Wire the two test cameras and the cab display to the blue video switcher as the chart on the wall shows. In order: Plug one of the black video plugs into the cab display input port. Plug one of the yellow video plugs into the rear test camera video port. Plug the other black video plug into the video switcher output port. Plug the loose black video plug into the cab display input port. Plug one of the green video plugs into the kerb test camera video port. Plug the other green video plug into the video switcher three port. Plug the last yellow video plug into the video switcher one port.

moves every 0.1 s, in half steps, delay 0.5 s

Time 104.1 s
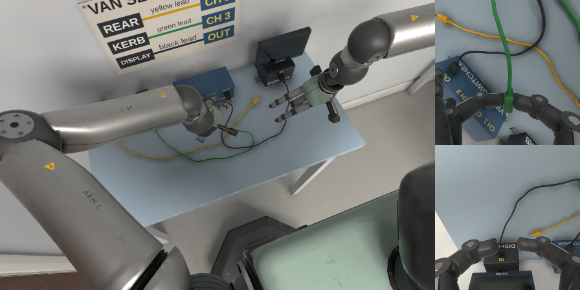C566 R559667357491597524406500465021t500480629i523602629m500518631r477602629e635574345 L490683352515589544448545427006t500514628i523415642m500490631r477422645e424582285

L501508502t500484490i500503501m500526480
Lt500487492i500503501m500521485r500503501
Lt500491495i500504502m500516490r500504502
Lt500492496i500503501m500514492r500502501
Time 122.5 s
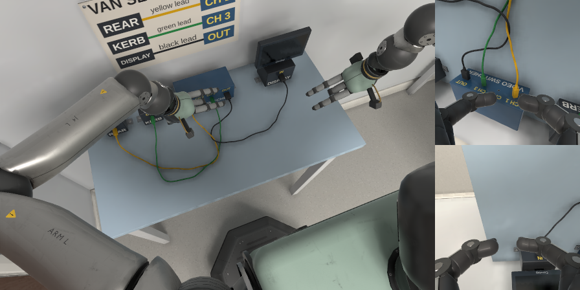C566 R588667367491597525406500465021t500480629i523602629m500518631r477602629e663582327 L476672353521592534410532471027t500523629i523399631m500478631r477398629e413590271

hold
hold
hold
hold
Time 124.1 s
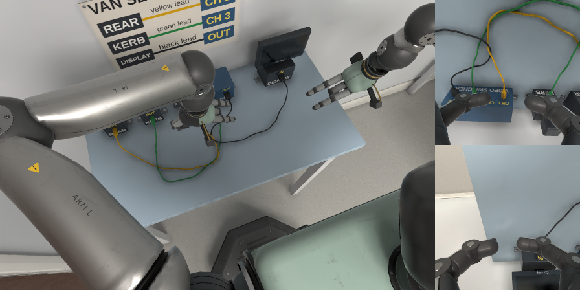C566 R588667367491597524406500465021t500480629i523602629m500518631r477602629e663582327 L480665341492597524405499470040t500530629i523399631m500472631r477398629e428572286

done
